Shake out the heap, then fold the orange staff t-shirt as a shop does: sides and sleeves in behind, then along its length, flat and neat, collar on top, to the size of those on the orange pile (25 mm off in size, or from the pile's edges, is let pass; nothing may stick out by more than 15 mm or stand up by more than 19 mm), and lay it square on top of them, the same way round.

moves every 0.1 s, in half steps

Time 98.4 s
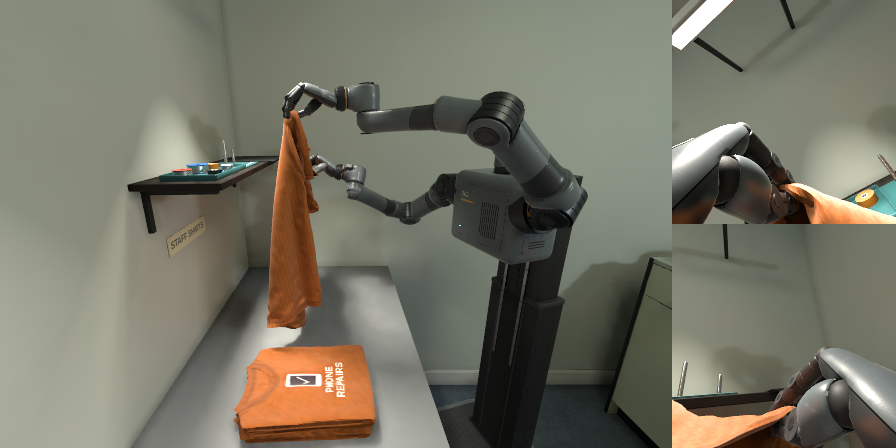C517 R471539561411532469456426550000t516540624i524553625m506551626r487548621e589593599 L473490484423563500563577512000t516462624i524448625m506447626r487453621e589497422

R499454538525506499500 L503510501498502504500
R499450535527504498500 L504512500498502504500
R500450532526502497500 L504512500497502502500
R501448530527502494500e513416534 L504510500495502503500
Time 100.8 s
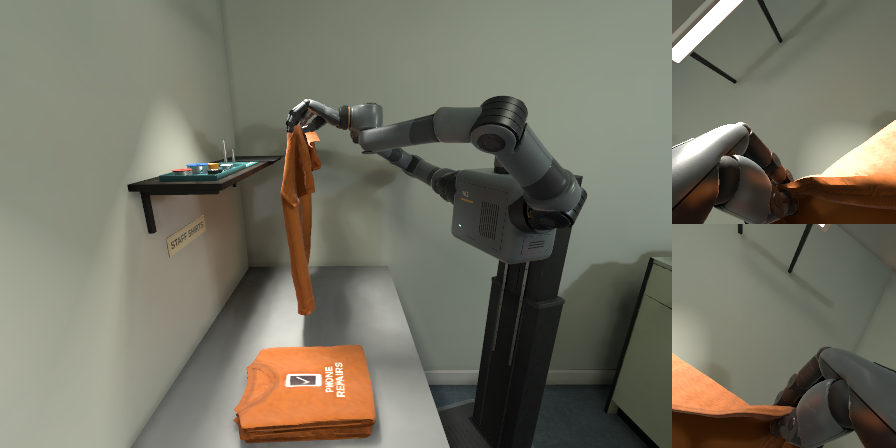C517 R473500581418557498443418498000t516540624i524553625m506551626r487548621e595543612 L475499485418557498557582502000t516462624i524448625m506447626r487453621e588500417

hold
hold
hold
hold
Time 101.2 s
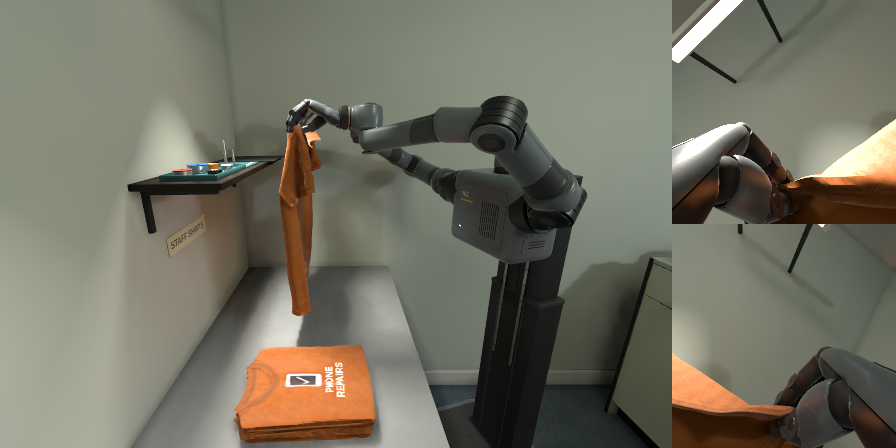C517 R473499581418557498443418498000t516540624i524553625m506551626r487548621e595543612 L475499485418557498557582502000t516462624i524448625m506447626r487453621e588500417

hold
hold
hold
hold
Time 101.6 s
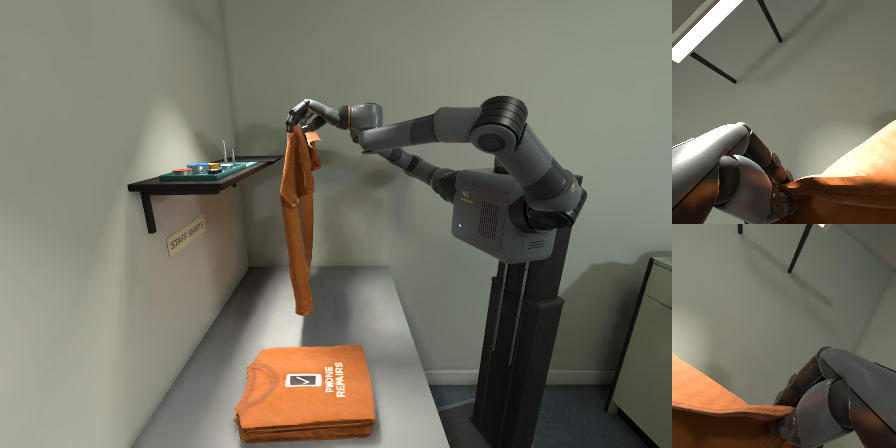C517 R473499581418557498443418498000t516540624i524553625m506551626r487548621e595543612 L475499485418557498557582502000t516462624i524448625m506447626r487453621e588500417

hold
hold
hold
hold
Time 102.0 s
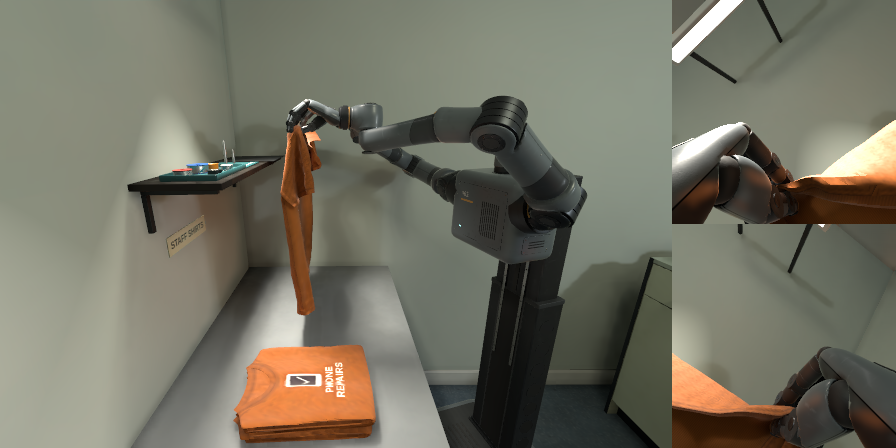C517 R473499581418557498443418498000t516540624i524553625m506551626r487548621e595543612 L475499485418557498557582502000t516462624i524448625m506447626r487453621e588500417

hold
hold
hold
hold
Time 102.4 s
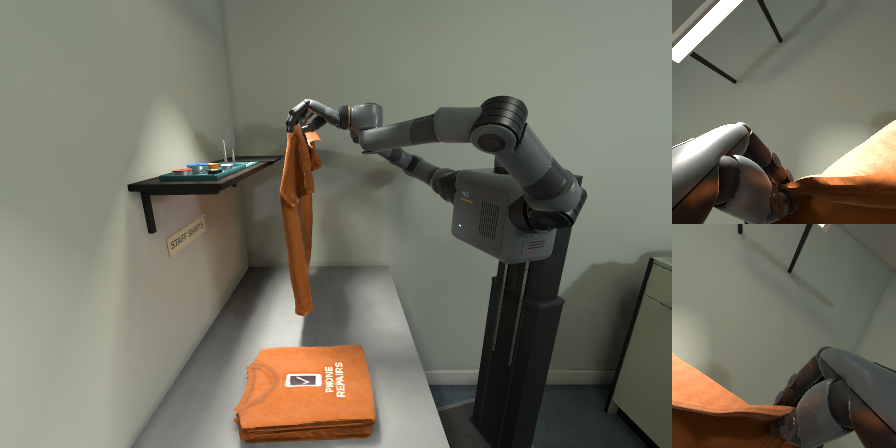C517 R473499581418557498443418498000t516540624i524553625m506551626r487548621e595543612 L475499485418557498557582502000t516462624i524448625m506447626r487453621e588500417

hold
hold
hold
hold
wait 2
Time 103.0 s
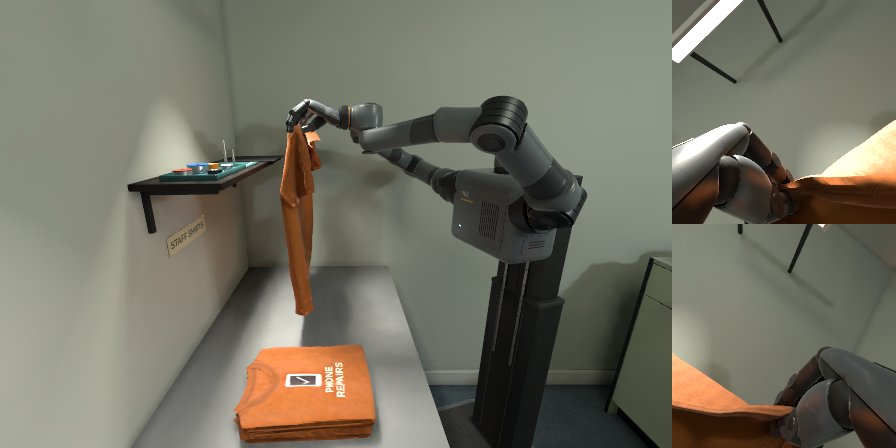C517 R473499581418557498443418498000t516540624i524553625m506551626r487548621e595543612 L475499485418557498557582502000t516462624i524448625m506447626r487453621e588500417

hold
hold
R545466502 L544466500
R571446503 L570446501e542464480
R502506499 L502504499e498500504
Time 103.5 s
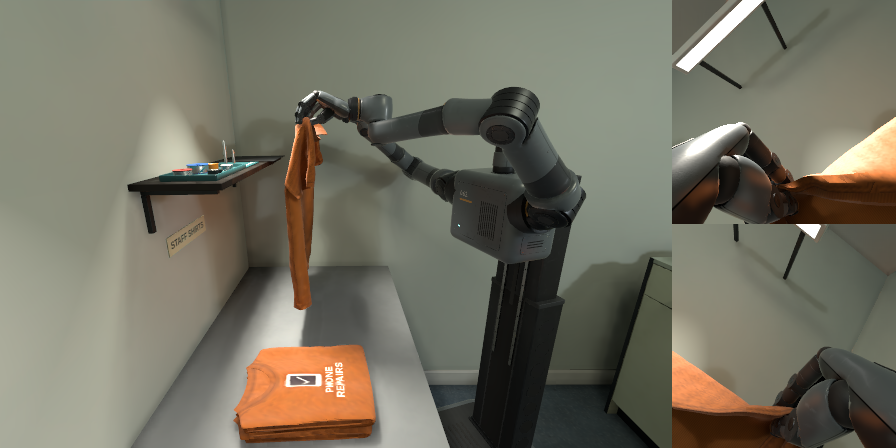C517 R480493581417556497444417499000t516540624i524553625m506551626r487548621e596546613 L483493485418557498557582502000t516462624i524448625m506447626r487453621e593496415

R425568495 L426570496e451542526
R477520500 L477522500e494508501
R563444505 L562444503e554458473
R527482503 L527478498e512488493
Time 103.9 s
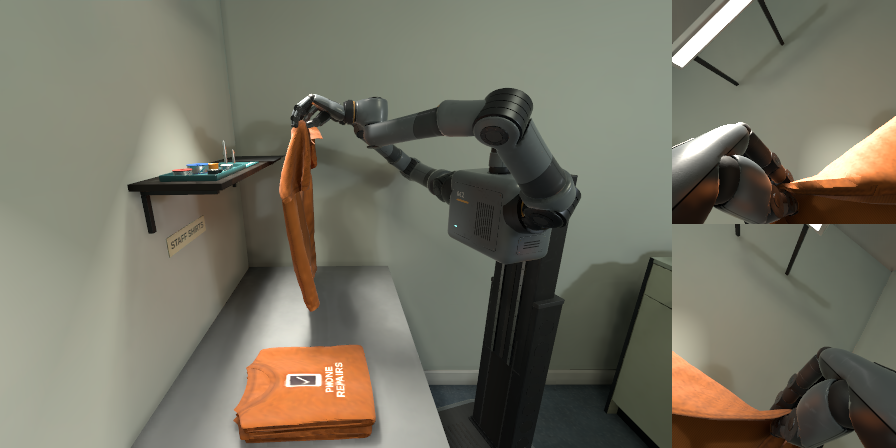C517 R477495581418557497443418499000t516540624i524553625m506551626r487548621e596546613 L480494485418558498557582502000t516462624i524448625m506447626r487453621e593496415

R455552494 L453554495e450542525
R498528497500500500500 L497532499e487514501
R585474504 L585474504e556462461
R622476508 L620472504e567460452
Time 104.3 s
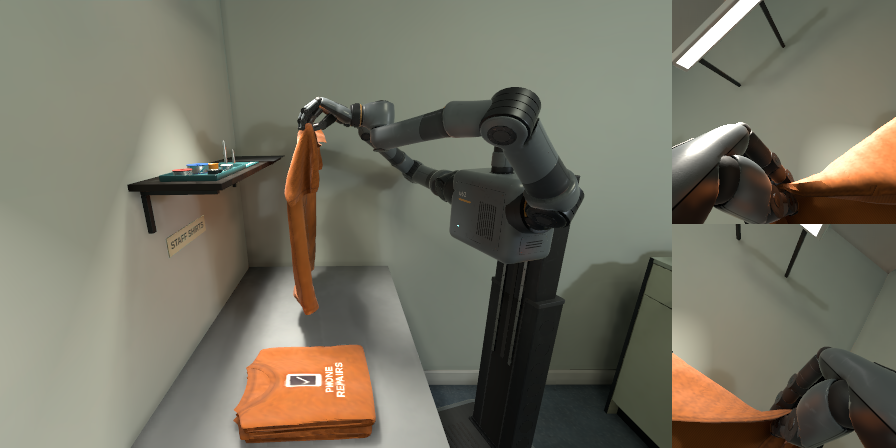C517 R484497581418557497443418499000t516540624i524553625m506551626r487548621e598549614 L486497485418557498557582502000t516462624i524448625m506447626r487453621e594496413

R613506504 L609506501e540484465
R564512500 L563514498
R512508497 L512512497
R483510498
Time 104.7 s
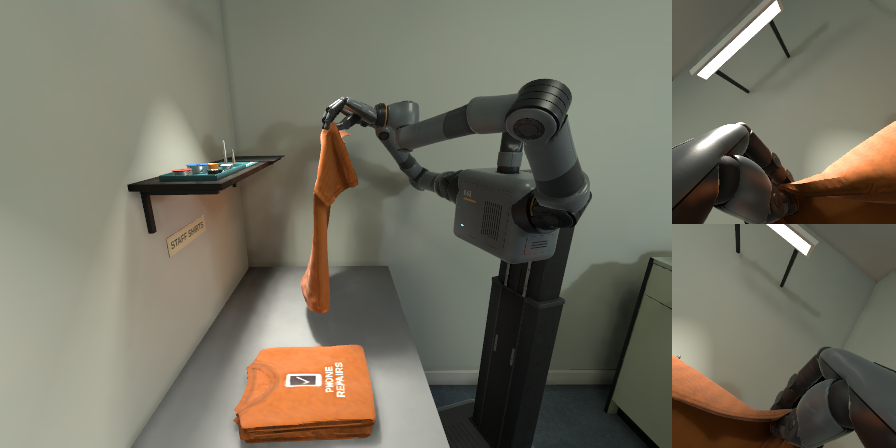C517 R497498581418557498443418499000t516540624i524553625m506551626r487548621e602558615 L499498485418557498557582502000t516462624i524448625m506447626r487453621e599494408

R482510501501500497500
hold
hold
hold
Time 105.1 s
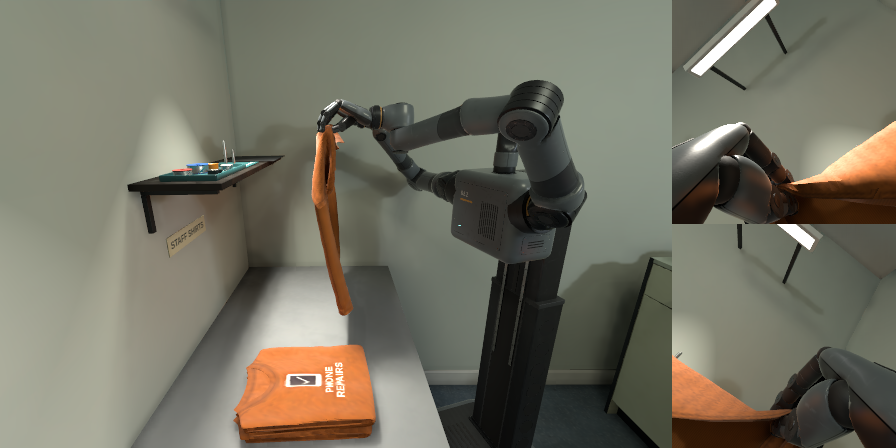C517 R495499581418557498443418499000t516540624i524553625m506551626r487548621e602558615 L498499485418557498557582502000t516462624i524448625m506447626r487453621e599494408

hold
L497502499
R493502500 L495502499
hold
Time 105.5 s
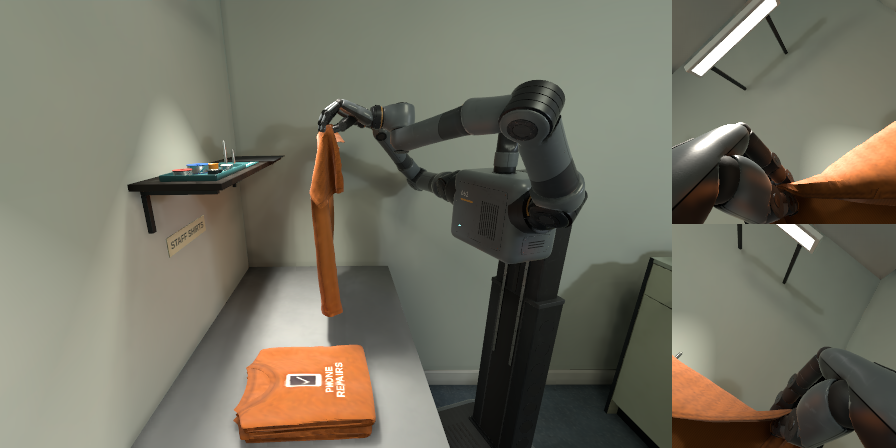C517 R495500581418557498443418499000t516540624i524553625m506551626r487548621e602558615 L497500485418557498557582502000t516462624i524448625m506447626r487453621e599494408

hold
hold
hold
hold
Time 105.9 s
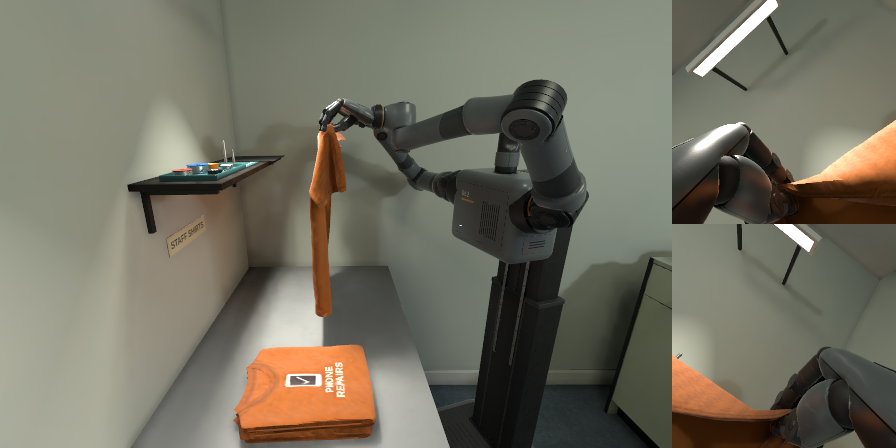C517 R496499581418557498443418499000t516540624i524553625m506551626r487548621e602558615 L498499485418557498557582502000t516462624i524448625m506447626r487453621e599494408

hold
R500500500
hold
hold
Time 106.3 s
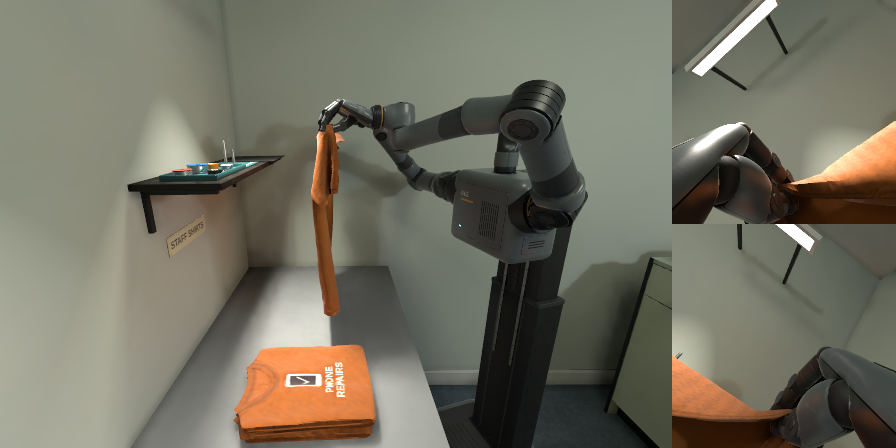C517 R495499581418557498443418499000t516540624i524553625m506551626r487548621e602558615 L498499485418557498557582502000t516462624i524448625m506447626r487453621e599494408

hold
hold
hold
hold
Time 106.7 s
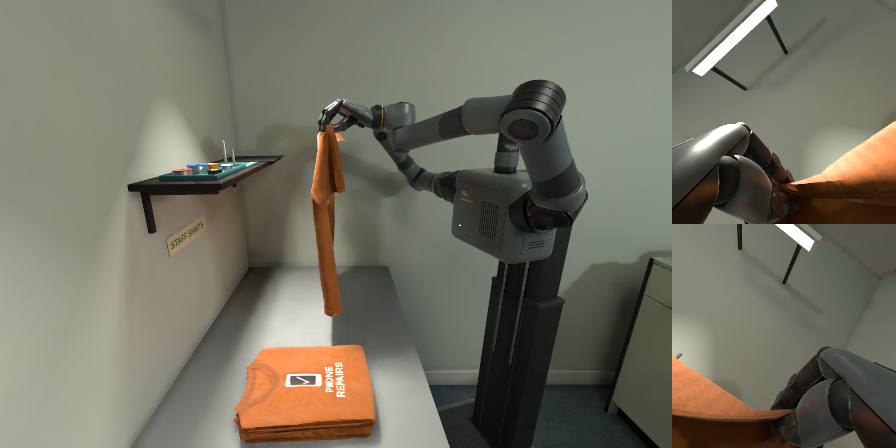C517 R495499581418557498443418499000t516540624i524553625m506551626r487548621e602558615 L498499485418557498557582502000t516462624i524448625m506447626r487453621e599494408

hold
hold
hold
hold
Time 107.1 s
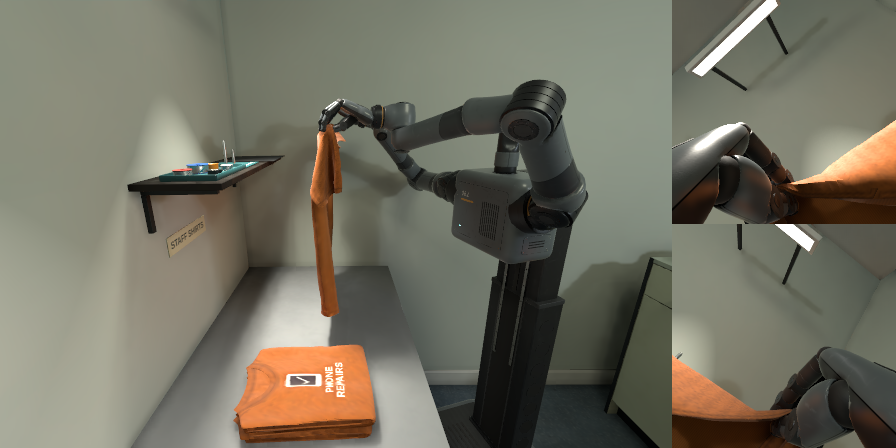C517 R495499581418557498443418499000t516540624i524553625m506551626r487548621e602558615 L498499485418557498557582502000t516462624i524448625m506447626r487453621e599494408

hold
hold
hold
hold
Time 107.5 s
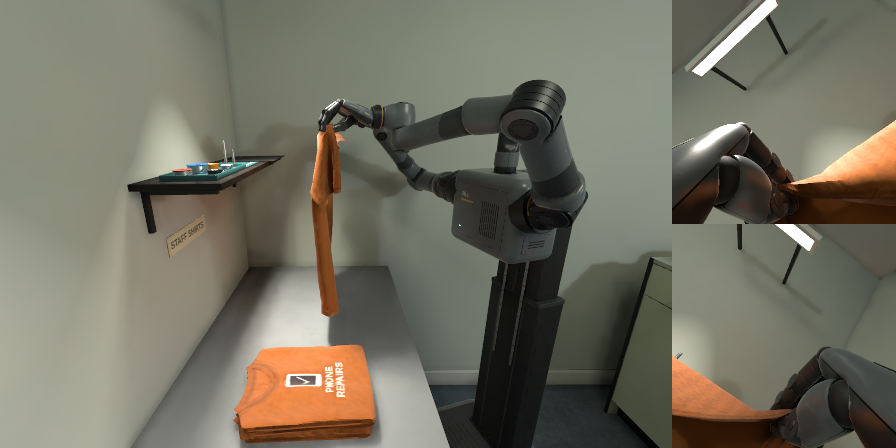C517 R495499581418557498443418499000t516540624i524553625m506551626r487548621e602558615 L498499485418557498557582502000t516462624i524448625m506447626r487453621e599494408

hold
hold
hold
hold
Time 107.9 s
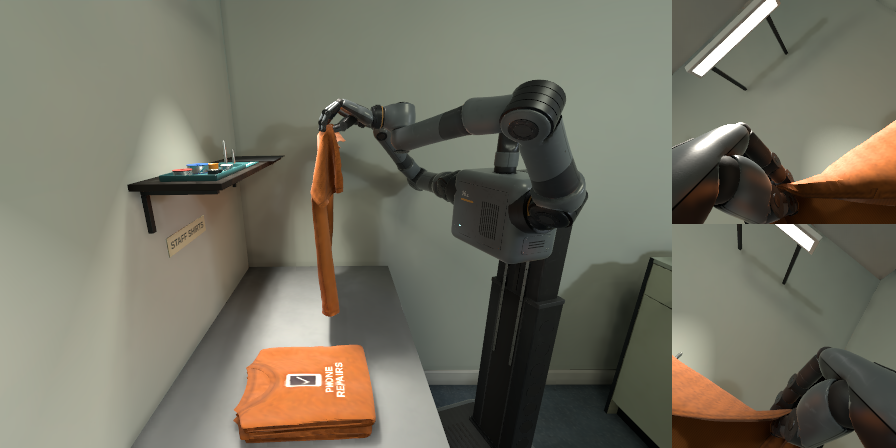C517 R495499581418557498443418499000t516540624i524553625m506551626r487548621e602558615 L498499485418557498557582502000t516462624i524448625m506447626r487453621e599494408

hold
hold
hold
hold
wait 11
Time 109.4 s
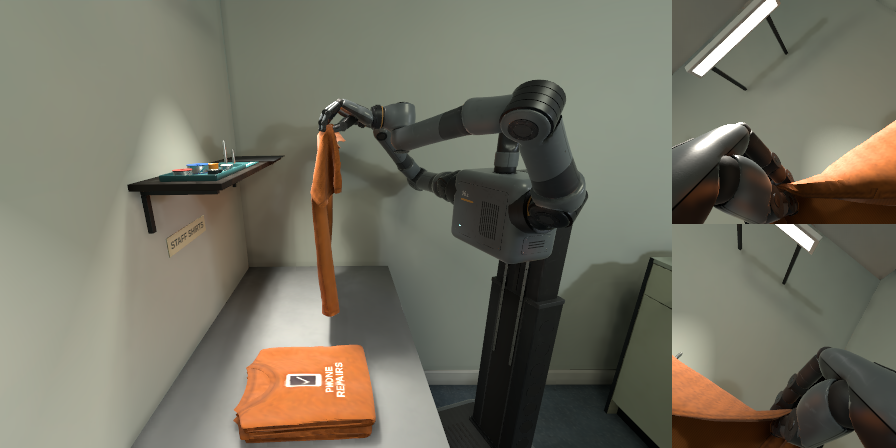C517 R495499581418557498443418499000t516540624i524553625m506551626r487548621e602558615 L498499485418557498557582502000t516462624i524448625m506447626r487453621e599494408

R585518506500500477500 L585518506500500477500e544478484
R658536513501500453500 L660536509501500453500e579462473
R658534513505500444500 L663530510500500444500e571466482
R609522509505500444500 L612520509500500444500e539478503
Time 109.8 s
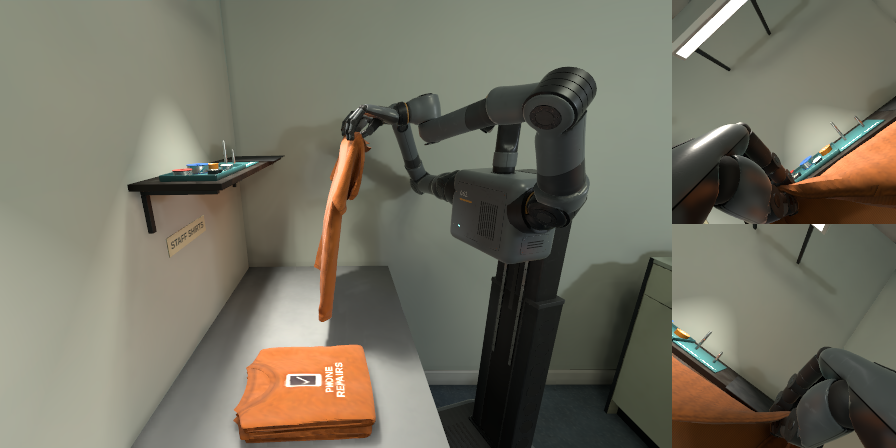C517 R519506583436576498424436499000t516540624i524553625m506551626r487548621e606562615 L522506487436577499577564502000t516462624i524448625m506447626r487453621e610489404

R541514506503500457500 L543514510499500459500
R473512506 L474512508
R376518502500500512500 L377520504498500513500
R302524497498500540500e495492499 L302526497498500540500e409540534
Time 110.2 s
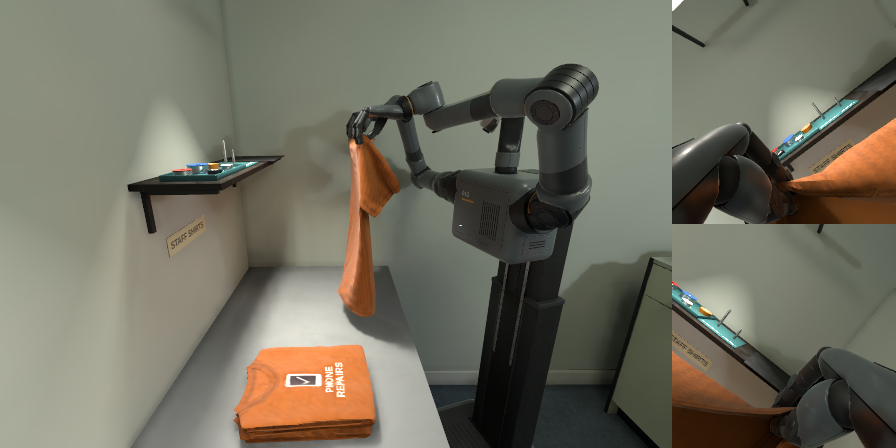C517 R516509584446584498416446498000t516540624i524553625m506551626r487548621e604556615 L519509488446584498584554502000t516462624i524448625m506447626r487453621e607489408

R304528493500500544500e490486499 L303532494498500545500e407550535
R351528494500500537500e485484497 L351530494499502535500e425550530
R386522494499500531500 L387524496501502530500e436550525
R398518495498500529500 L399518496501502530500e438554529
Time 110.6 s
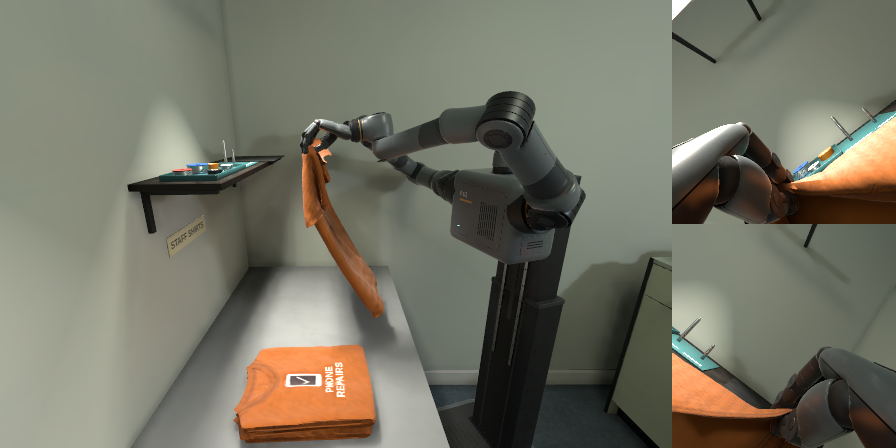C517 R479514584427568499432427499000t516540624i524553625m506551626r487548621e601551614 L482515487427568497568573502000t516462624i524448625m506447626r487453621e590499415

R396518496498500529500 L396520496501502530500e438560533
R405512495500498523500 L406512497500502523500e450554534
R437490495502498515500 L436488498499500514500e473530525
R478470499 L476468498e494504513
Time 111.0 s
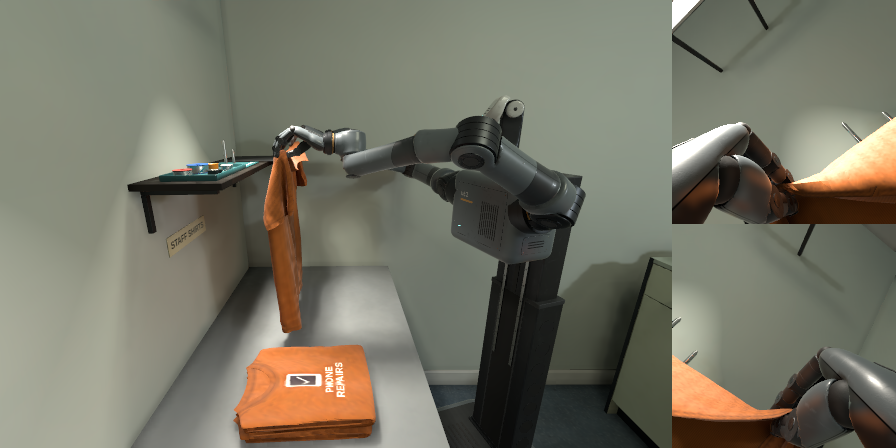C517 R459516583417556498444417498000t516540624i524553625m506551626r487548621e593543611 L462516487417556497556583501000t516462624i524448625m506447626r487453621e580509422

R515464498499500503500 L513462499e507488500
R525518499 L527518498501502502500e501502490
R509626504500500500500 L510628497502500499500e477548484
R484720505501500497500 L485724497501500497500e454592488
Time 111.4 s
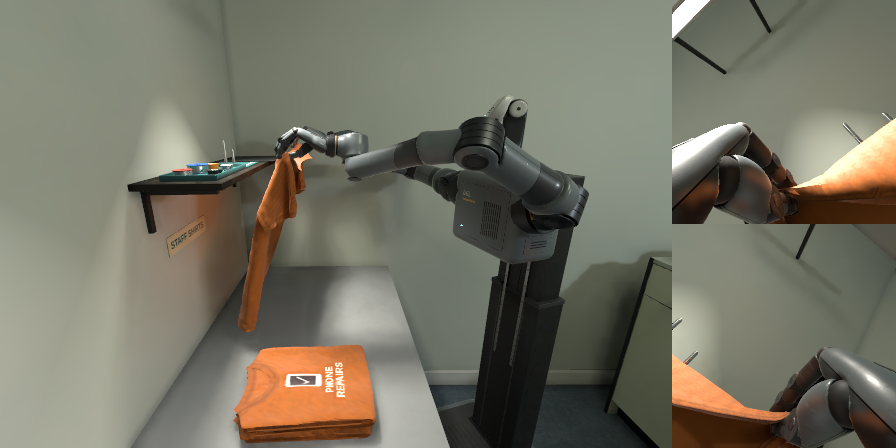C517 R463523584417555499445417499000t516540624i524553625m506551626r487548621e594550613 L466523486417555498555583501000t516462624i524448625m506447626r487453621e579512421

R472770500499498491500e510678485 L474770503499500491500e451614499
R484772493499498482500e521664469 L489770504500500484500e458616508
R524716493500498477500e540602477 L526714501500500477500e476586502
R560646493500498477500e555538498 L563646498502500476500e490548490
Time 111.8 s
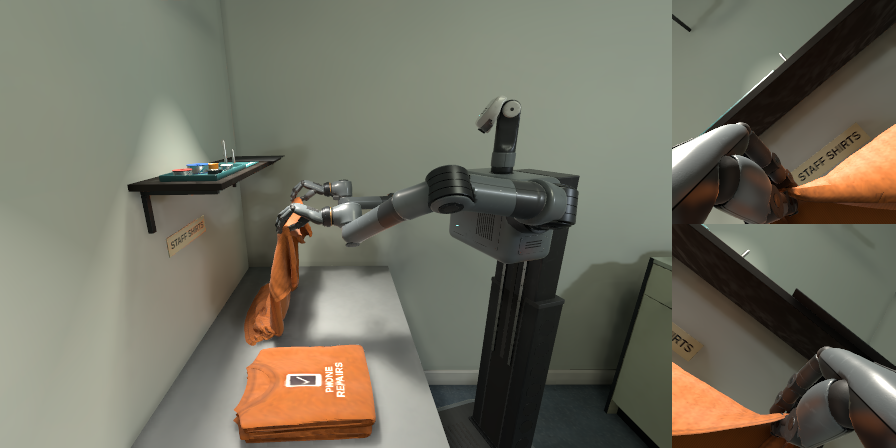C517 R460579584424565498435424498000t516540624i524553625m506551626r487548621e599582608 L463579487424565498565576501000t516462624i524448625m506447626r487453621e570535421

R584588498501500478500e565492516 L584586498501500478500e502514480
R577550502501500481500e560472521 L578550499501500481500e506496478
R540526502e536474514 L541524499
R505510501e510488506 L507510500499500494500
